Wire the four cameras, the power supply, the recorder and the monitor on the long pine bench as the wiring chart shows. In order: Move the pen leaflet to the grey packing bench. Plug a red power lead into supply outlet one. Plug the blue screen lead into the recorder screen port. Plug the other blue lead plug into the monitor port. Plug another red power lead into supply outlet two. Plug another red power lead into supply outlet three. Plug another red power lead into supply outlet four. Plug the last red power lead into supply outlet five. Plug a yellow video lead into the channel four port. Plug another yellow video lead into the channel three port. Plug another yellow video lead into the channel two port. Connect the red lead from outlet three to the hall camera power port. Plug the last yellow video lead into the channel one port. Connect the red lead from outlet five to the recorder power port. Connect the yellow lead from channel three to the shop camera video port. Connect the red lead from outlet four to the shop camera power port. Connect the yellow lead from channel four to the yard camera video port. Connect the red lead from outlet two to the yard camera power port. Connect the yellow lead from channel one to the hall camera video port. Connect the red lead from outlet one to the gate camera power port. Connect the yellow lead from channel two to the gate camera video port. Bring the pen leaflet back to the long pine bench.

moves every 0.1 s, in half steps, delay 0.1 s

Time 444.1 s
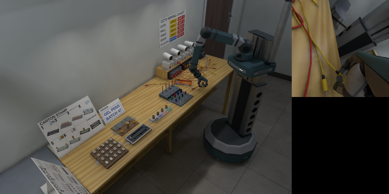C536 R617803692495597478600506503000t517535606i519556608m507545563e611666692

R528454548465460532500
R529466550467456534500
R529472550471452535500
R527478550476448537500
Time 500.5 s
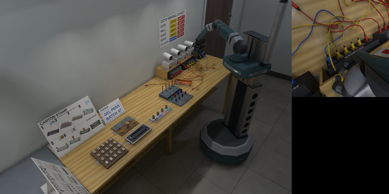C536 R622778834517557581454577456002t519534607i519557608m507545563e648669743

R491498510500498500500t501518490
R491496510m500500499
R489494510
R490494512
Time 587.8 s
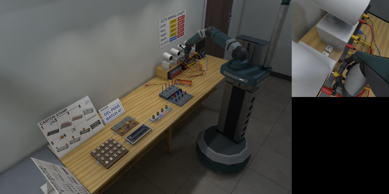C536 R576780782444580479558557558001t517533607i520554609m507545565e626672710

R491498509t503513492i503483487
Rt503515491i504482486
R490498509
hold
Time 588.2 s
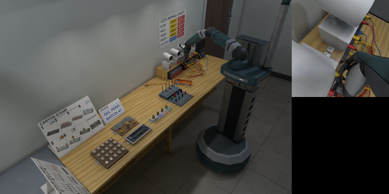C536 R575780782444580478558557558001t517534607i519554609m507545563e625673710

R492496509t504514492
R492496509
R490496509
hold
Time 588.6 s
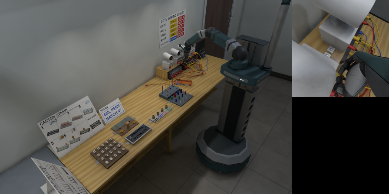C536 R574779783444580479558557558000t516534607i519554609m507545563e625674710

hold
R495496505
hold
hold
R498498502
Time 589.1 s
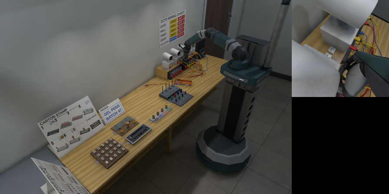C536 R574779783444580478558557558000t516534607i519554609m507545563e625674710

R500498500
R502500498
R505500497
hold
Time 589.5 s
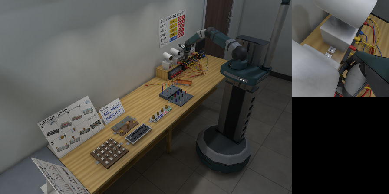C536 R574779783444580479558557558001t517534607i519554609m507545563e625674710

Rt502513493i504483487
R502498498t502514492i504482486
hold
Rt501511495i503486490
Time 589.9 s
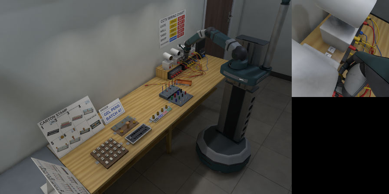C536 R574779783444580478558557558001t518534607i519554609m507545563e625673710

Rt500504498i501495497
Rt500499500i500501500
Rt500496500i499503500
Rt500494500i499505500
Rt499492498i498513498m500499505
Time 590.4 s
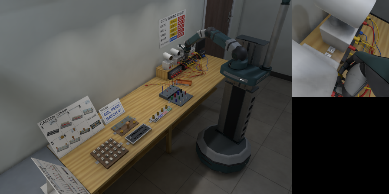C536 R574779783444580478558557558003t518532607i519556609m507545563e625673710

Rt499494500i499511499m500498507
Rt499499500i499507499m500499509
Ri500501500
Rt500502500m500501504
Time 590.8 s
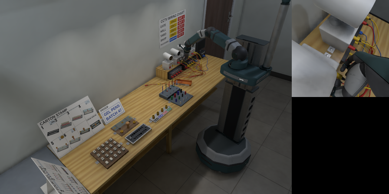C536 R574779783444580478558557558015t517525607i517567608m507543570e625673710

R502498498
R515486496500502500500
R532470493500504500500t500501500m500500501
R550456478500506500500
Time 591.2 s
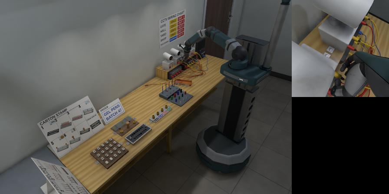C536 R577777782443580479559557558014t517527607i517567608m507544573e627668709

R563452464500506500500
R552462464500504500500
R532478475
R514492488498502500500
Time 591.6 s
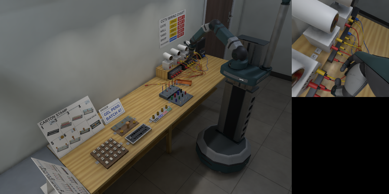C536 R588769776442580482561557556013t517527607i517567608m507544574e632654705

hold
hold
hold
B503500500
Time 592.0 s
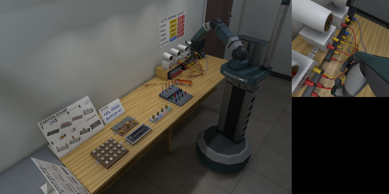C536 R589768775442580482561557555013t517527607i517567608m507544574e633653705

B513500498
B527500496
B541500494
B551500493
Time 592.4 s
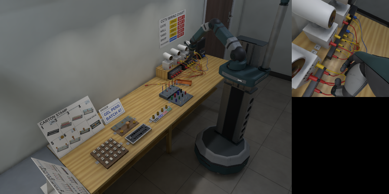C536 R582768769442580482562557554013t517527607i517567608m507544574e625653699

B557500492
B560499491
B560499490
B555500493
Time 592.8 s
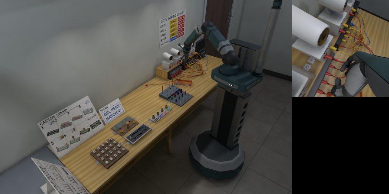C536 R565768756442580484564557552013t517527607i517567608m507544574e607653684

B546500495
B534500495
B521500496
hold
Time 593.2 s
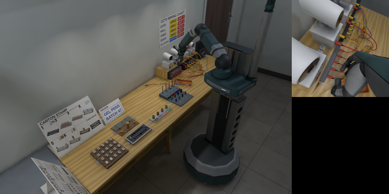C536 R554768747442580485564557552013t517527607i517567608m507544574e595653675

hold
hold
hold
hold
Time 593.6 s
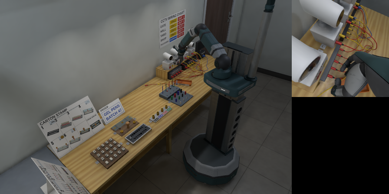C536 R555768748442580485564557551013t517527607i517567608m507544574e595653675

hold
hold
R500502500
R500514500e500514500
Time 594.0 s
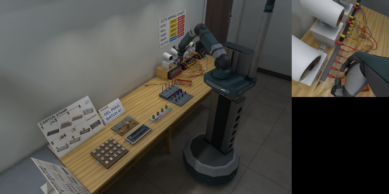C536 R555768747442580485564557552013t517527607i517567608m507544574e595653675

R500530500e500530500
R500540500e500540500
R500538500e500538498
R500528500e500530498
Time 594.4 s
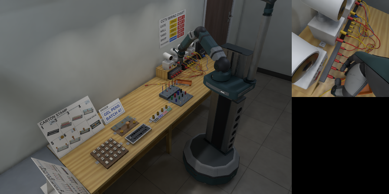C536 R555775747442580485564557552013t517527607i517567608m507544574e595659676

R500512500
hold
hold
hold
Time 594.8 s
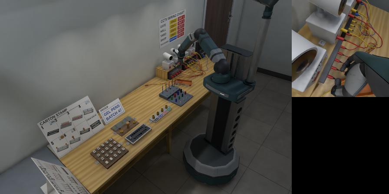C536 R555777747442580485564557552013t517527607i517567608m507544574e595663675

hold
R500500480502496500500
R500502460504490500500
R491500435510478499500
R477500417514466500500
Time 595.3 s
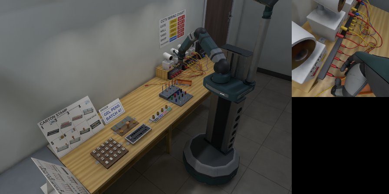C536 R555778743442580484562556555013t517527607i517567608m507544574e595660674

R459500417518458500500
R443500429520452498500
R429500446522450498500
R420500459524450499500
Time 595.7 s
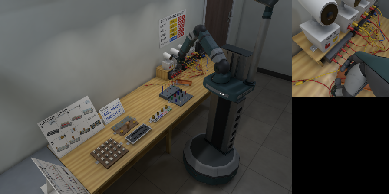C536 R547778726448583478542547578013t517527607i517567608m507544574e591652666

R413502468524450499500
R408502478525450497500
R405506488526452497500
R402512493526456499500
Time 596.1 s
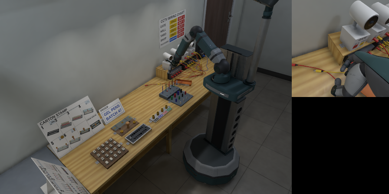C536 R530778719459588476509530595013t517527607i517567608m507544574e583653662

R397520501524460499500
R394528509524462499500
R393538518522466498500
R397544525520472500500
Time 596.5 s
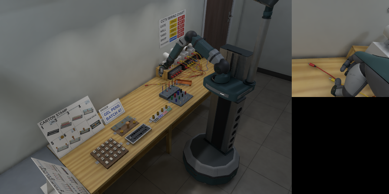C536 R506784720468593482475510596013t517527607i517567608m507544574e570668662

R408546530516480502500
R424542532512484501500
R447532524508490501500
R468520517504496502500
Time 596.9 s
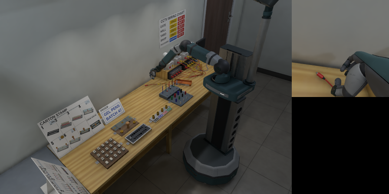C536 R487793726472595487460501592013t517527607i517567608m507544574e564686663

R487510509502500502500
hold
hold
hold
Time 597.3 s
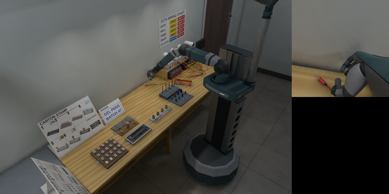C536 R484795728471595488459500591013t517527607i517567608m507544574e563689663

R490510495500498500500
R479526488500496500500
R470550483500494500500
R466568478500494500500
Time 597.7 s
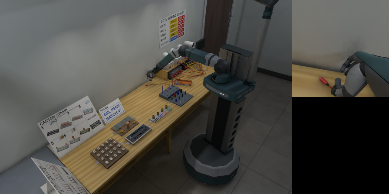C536 R482797727471595487458499591013t517527607i517567608m507544574e562692663

R476566483
R487548493502498502500
R494528497
R498516500
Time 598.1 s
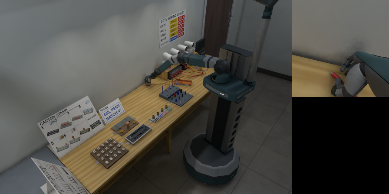C536 R477811723472595487455499589013t517527607i517567608m507544574e560708661

R500510500500500500500
hold
R502502500
hold
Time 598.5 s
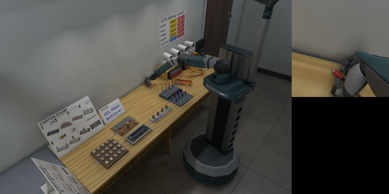C536 R477813723472595487455499589013t517528607i517567608m507544574e560710661

hold
Rt500504500i500495500
hold
Rt500504500i501495500
Ri501495500
Rt500502500i501495500
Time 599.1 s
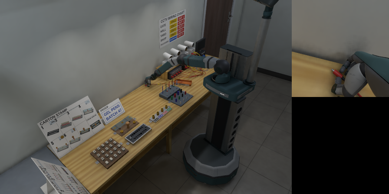C536 R477813723472595487455499589007t518531606i518562608m507544574e560710661

Rt500502500i501495500
Rt500503500i500495500
Rt500499499i500499499
Rt500501498i500498498m500500499
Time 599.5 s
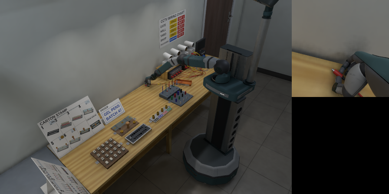C536 R477813723472595487455499589003t518533607i519557608m507544574e560710661

Rt500504498i501496497m500500497
Rt500503499i500498499
Rt500502500m500500497
Rm500500497
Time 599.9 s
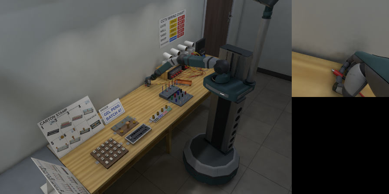C536 R477813723472595487455499589002t518533606i519557607m507544572e560710661

Rm500500497
Rm500500497
hold
R498500500505492494500
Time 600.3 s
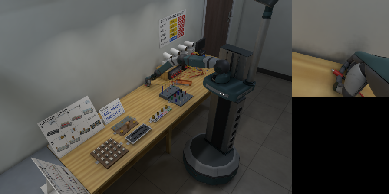C536 R477813723472595487455499589002t518534606i518557608m507544568e560710661

R498500500507482487500
R498500500512474481500
R498500500514468479500
R498500500512472481500
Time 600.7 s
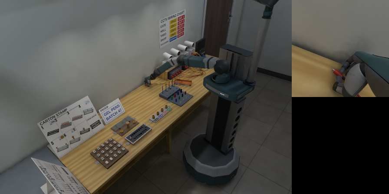C536 R477813724481598489445498583002t518534606i518557608m507544567e560711661

R500500500509480487500
R500500500505488492500
hold
hold
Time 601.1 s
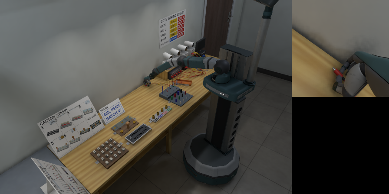C536 R477813724493600494432499573002t518534606i518557608m507544567e560714660

hold
Rt500503498i501495498
R500498500t500505497i501493497m500501498
R502482500m500500497
R508458499500502502500t500506497i501493497m500500497
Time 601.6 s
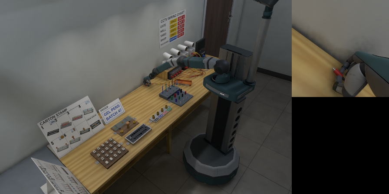C536 R477813724493600494432500573001t518534606i519557607m507544567e560714660

R528432499496508502500t500507497i501492497m500501498
R553416496492514501500m500501498
R575420492488522503500t501509496i502491495
R593432492484528502500t501510495i502490494
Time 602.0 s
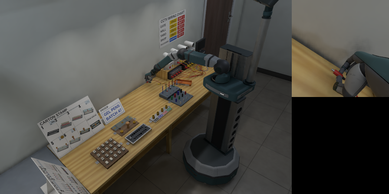C536 R483800723491599492436500577001t517534606i519556608m507545563e561693662

R599446493480534502500t502512494i503488493
R599456495478538502500t502513493i502487492
R597460497475542503500t502515492i503486491
R595464496475544503500
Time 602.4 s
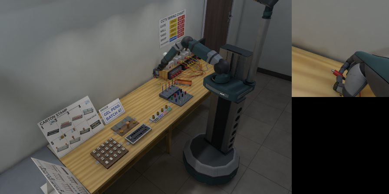C536 R506786721484597481460512591000t517535606i519555608m507545563e572667663

R593468498475548503500t503515492
R591470500475550503500
R588474504475550503500
R588478508475552503500
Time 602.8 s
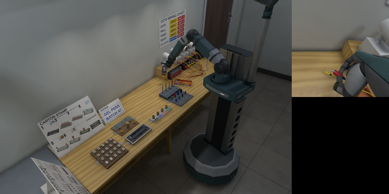C536 R522780720473592472489525596000t517535606i519555608m507545563e579658663

R587484514477554504500
R587488518477556504500
R584494523477556504500
R579500531479556504500
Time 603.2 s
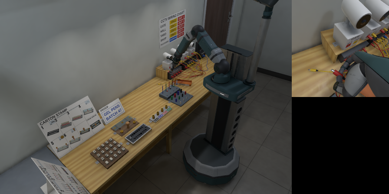C536 R540776723458586471525542587000t517535606i519555608m507545563e588651664

R572508544480556502500
R556514554482550502500
R517520566488534501500
R480524570494516501500
